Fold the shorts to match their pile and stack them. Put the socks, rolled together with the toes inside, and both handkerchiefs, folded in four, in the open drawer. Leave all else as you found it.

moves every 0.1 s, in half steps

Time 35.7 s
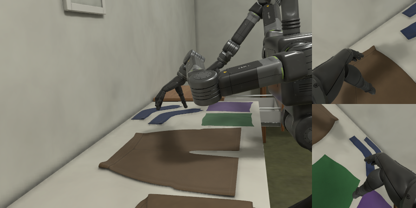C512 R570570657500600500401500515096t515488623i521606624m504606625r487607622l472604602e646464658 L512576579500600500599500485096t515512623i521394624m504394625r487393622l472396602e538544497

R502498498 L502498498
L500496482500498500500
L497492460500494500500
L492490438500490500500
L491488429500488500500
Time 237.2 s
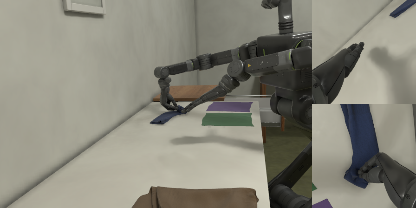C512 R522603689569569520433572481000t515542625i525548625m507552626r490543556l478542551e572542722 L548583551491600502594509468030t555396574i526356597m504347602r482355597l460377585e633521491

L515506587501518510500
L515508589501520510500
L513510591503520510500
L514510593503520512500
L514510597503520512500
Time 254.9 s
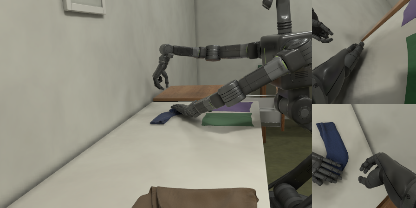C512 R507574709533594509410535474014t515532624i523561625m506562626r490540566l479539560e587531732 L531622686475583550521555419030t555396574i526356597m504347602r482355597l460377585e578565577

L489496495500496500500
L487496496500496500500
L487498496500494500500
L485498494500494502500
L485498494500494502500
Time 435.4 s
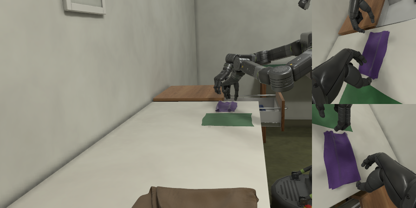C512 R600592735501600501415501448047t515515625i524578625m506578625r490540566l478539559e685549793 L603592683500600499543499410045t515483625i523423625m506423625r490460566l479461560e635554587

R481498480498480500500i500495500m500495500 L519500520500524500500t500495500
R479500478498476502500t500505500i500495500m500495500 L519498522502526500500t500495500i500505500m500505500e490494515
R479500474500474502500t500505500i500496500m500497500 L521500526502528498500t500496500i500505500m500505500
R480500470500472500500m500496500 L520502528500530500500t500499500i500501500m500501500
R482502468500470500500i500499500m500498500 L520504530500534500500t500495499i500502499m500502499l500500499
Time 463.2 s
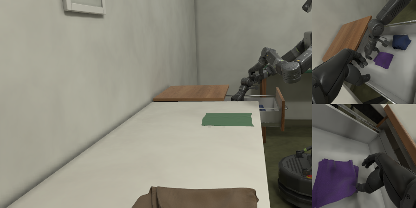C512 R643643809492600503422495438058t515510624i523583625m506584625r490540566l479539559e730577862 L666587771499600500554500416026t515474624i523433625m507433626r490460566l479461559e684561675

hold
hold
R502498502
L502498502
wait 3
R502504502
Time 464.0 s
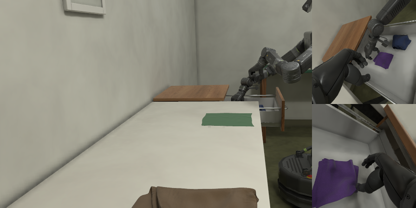C512 R643643809492600503422495438058t515510624i523583625m506584625r490540566l479539559e730577862 L666587771499600500554500416026t515474624i523433625m507433626r490460566l479461559e684561675

R502510502
R502514500500502500500
R500514500
R500514500
R502516500
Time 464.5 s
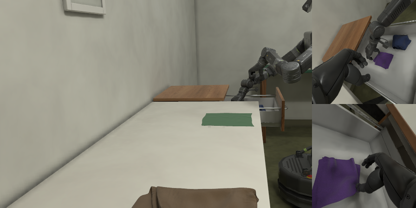C512 R643647809492600503421496439058t515510624i523583625m506584625r490540566l479539559e730578861 L666587771499600500554500416026t515474624i523433625m507433626r490460566l479461559e684561675

R502518502
R500518502
R500516502
R502516502
R502514500
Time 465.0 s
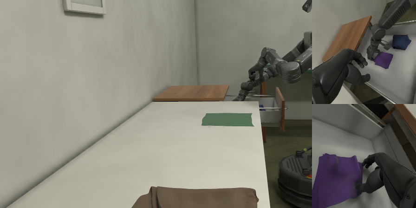C512 R643652810492600503421496439058t515510624i523583625m506584625r490540566l479539559e730580859 L666587771499600500554500416026t515474624i523433625m507433626r490460566l479461559e684561675

R502510500
R502506500
hold
hold
Rt501501500
hold
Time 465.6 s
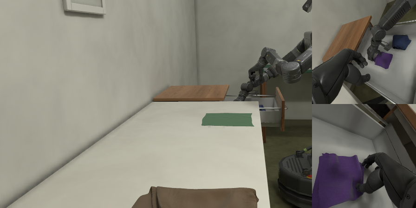C512 R643653809493600503421496439059t514510624i523583625m506584625r490540566l479539559e730580858 L666587771499600500554500416026t515474624i523433625m507433626r490460566l479461559e684561675

hold
R502502504
R502500502
hold
Rt501502500
hold
hold
R502502502
hold
Rt501501501
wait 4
R504502501500496500500t500495500i500507500m500506500
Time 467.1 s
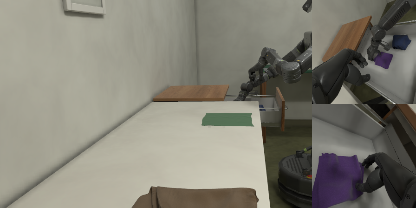C512 R643653809493600503421496439058t515510625i523583625m506584625r490540566l479539559e730580858 L666587771499600500554500416026t515474624i523433625m507433626r490460566l479461559e684561675

R506502499500490500500t500489499i500511500m500510500
R506502499502486500500t500487499
R506502499502482500500t501487499
R506500499500482502500t501491499
R506500497500482502500
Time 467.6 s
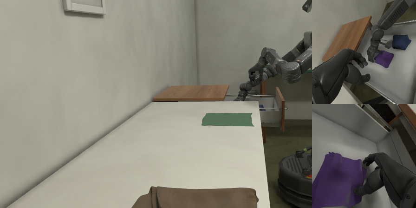C512 R644653808492600503431497428083t515496624i523594625m506593625r490540566l479539559e729579857 L666587771499600500554500416026t515474624i523433625m507433626r490460566l479461559e684561675

R506500497500482500500
R506500497500482500500t500499500
R504498498500486500500t500501500
R502498500t500502501
Rt499504501
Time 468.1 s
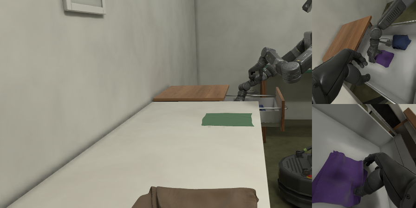C512 R645653808493600503439498421083t516495624i523594625m506593625r490540566l479539559e727578856 L666587771499600500554500416026t515474624i523433625m507433626r490460566l479461559e684561675

Rt499504501
Ri500499500m500499500
Rt500507501i500496500m500497500r500500499
R502494500t500511501i500494501m500495500r500500497l501500498
R502488500t500511501m500495500
R500484500t500507500r500500497l501501497
R500482500t500494499i500505499m500505500r500500502l500500502
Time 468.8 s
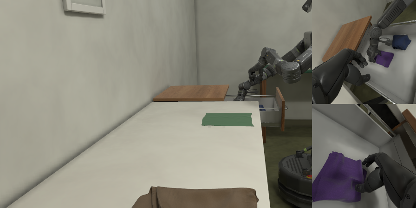C512 R645651808493600503439498421066t515507625i523588626m506588625r490540563l479539557e728578857 L666587771499600500554500416026t515474624i523433625m507433626r490460566l479461559e684561675

R502480500t500493499r500500502l500500502
R502486500
Rr500500501l500500501
Rr500500501
R502496502500502500500t500504500i500495500m500496500
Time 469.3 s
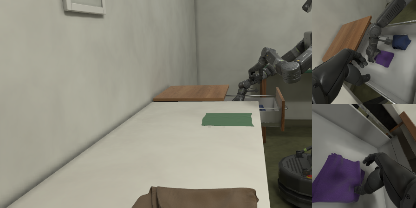C512 R645649808492600503439498421078t515500624i523594625m506594625r490540566l479539559e728577859 L666587771499600500554500416026t515474624i523433625m507433626r490460566l479461559e684561675

R503492508502506502500t500510500i500489500m500490500
R503490512504510503500t500513500i500487500m500488500
R504488514504514503500i500494500m500490500
R504488516504518503500t500504500i500495500m500495500
R504490516504520503500i500499500m500499500
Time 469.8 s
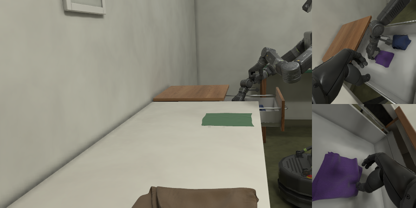C512 R645647811491599507431499428053t515513624i523582625m506581625r490540566l479539559e730577862 L666587771499600500554500416026t515474624i523433625m507433626r490460566l479461559e684561675

R503492512504520503500t500504500i500496500m500498500r500500499l500500499
R501494510506520503500t500502500i500499500m500499500r500500501l501500500
R501496508506520503500t500503500i500498500m500497500r500500499
R502498504506518503500t500499500i500501500m501500500r500500501l500500501
R504502501504514503500
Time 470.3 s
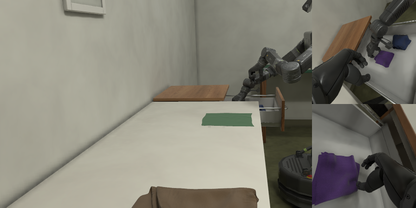C512 R645646814490599514419500441049t515515624i523579625m506579625r490540566l479539559e733579863 L666587771499600500554500416026t515474624i523433625m507433626r490460566l479461559e684561675

R502512500502510504500m500501500
R500518500502506502500
R502514500
hold
hold
R502502502
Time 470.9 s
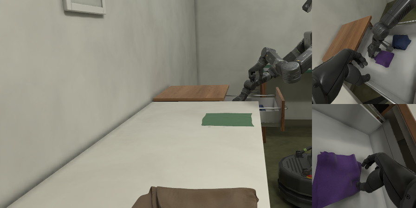C512 R645649814489598516416500445051t515514624i523580625m506580625r490540566l478539560e734581861 L666587771499600500554500416026t515474624i523433625m507433626r490460566l479461559e684561675

R502506502
R502508500
R500508500
hold
R502500500
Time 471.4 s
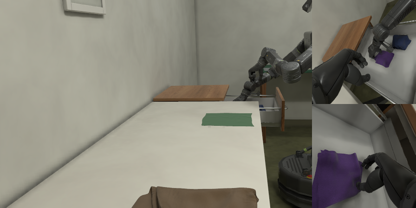C512 R645652814489598516416500445051t515514624i523580625m506580625r490540566l478539560e734582860 L666587771499600500554500416026t515474624i523433625m507433626r490460566l479461559e684561675

hold
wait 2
R502500500
R502502500
R502504500
R500504500
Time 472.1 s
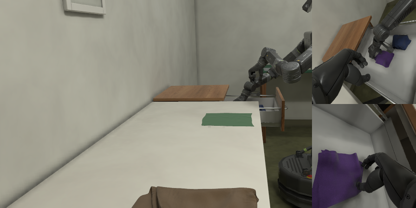C512 R645652814489598516416500445051t515514624i523580625m506580625r490540566l478539560e734582860 L666587771499600500554500416026t515474624i523433625m507433626r490460566l479461559e684561675

R500504500
R502504502
R502504502
hold
Rt499501500
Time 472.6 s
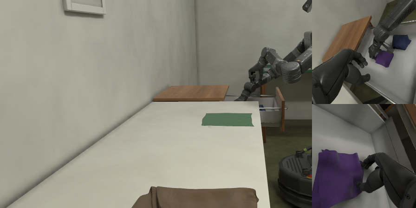C512 R645653814489598516416500445051t515514624i523580625m506580625r490540566l478539560e734582859 L666587771499600500554500416026t515474624i523433625m507433626r490460566l479461559e684561675

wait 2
Ri501500501
R502502502502498498500
R502502502503500496500
hold
Rt501500500
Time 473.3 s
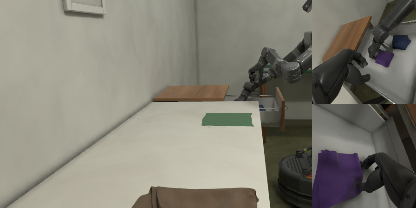C512 R645653814491598517416501445050t515514624i524579626m506580625r490540566l478539560e733582859 L666587771499600500554500416026t515474624i523433625m507433626r490460566l479461559e684561675

R502504502
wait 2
R504504500500496498500t501494500i500507500m500505500
R504502498500490498500t501487500i500514499m500511500
R503502496500484500500t501486500i500516499
R503502494502482500500t500487500i501515499
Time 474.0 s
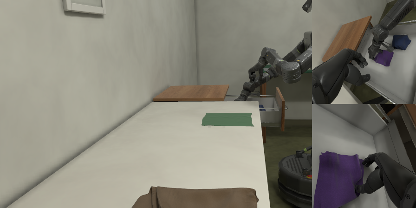C512 R645653813489598515421501438072t516503625i523590625m506589625r490540566l478539560e732581859 L666587771499600500554500416026t515474624i523433625m507433626r490460566l479461559e684561675

R503502494502482500500t500492499i501510499
R503502494500484500500
R503502494500484500500t500503500i500497500m500498500r500500499l501500499
R503500494500484500500t500510501i500492501m500496500r500500498l501501498
R503502494500482500500t500515501i500489501m500494499r500500497l501500497
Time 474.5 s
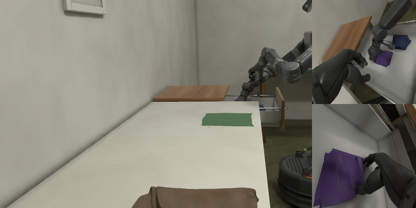C512 R645653811487598514430501429076t515501624i523594625m506589625r490540566l479539559e730579860 L666587771499600500554500416026t515474624i523433625m507433626r490460566l479461559e684561675

R503502494500482498500t500513501i500490501m500494500r500500497
R503504496500486498500t500507500r500500497l501500497
Ri501494500m500497500r500500497
Ri501495500m500498500r500500497l500500498
Ri501495500m500498500r500501498l500501498
Rt500499500l500501499
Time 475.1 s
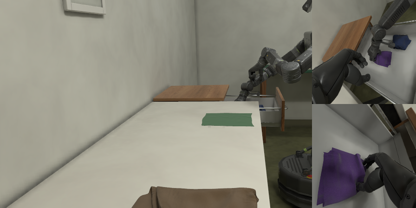C512 R645653810486598512437500423057t515512625i523586625m506581625r490541560l479540554e729578860 L666587771499600500554500416026t515474624i523433625m507433626r490460566l479461559e684561675

Rr500501501l500501501
R502490500
R504474501t500499500m500501500r500500502l501499502
R504458501500504500500i500499500m500503500r500499504l501498503
R504454500496512499500t500498500i500501500r500499505
R505454495492520497500r500499503l500500502
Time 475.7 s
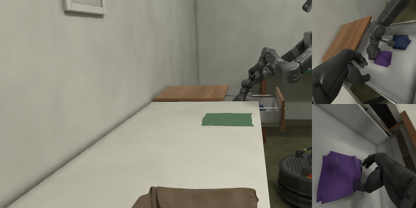C512 R646646810487598512434500425057t515511625i523583625m506583625r490540565l479539558e730576863 L666587771499600500554500416026t515474624i523433625m507433626r490460566l479461559e684561675

R511456495489524495500r500500502l500500501
R517458492487526496500l500500501
R521458487487528496500l500500501
R519468490489522495500
R509484495494512499500
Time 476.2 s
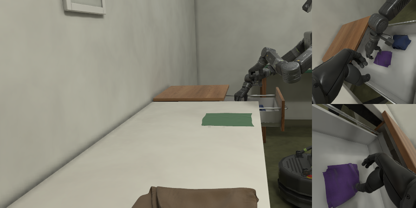C512 R650636808493600504419496442059t515510625i523583625m506584625r490540566l479539559e734577866 L666587771499600500554500416026t515474624i523433625m507433626r490460566l479461559e684561675

R504496500
R502498500500500500500
hold
R502482500500504498500t500505499i500494500m500495500 L498496496500496500500t500502500i500498500m500498500
R506456497500512498500t500510499i500489500m500489500 L488496487500488500500
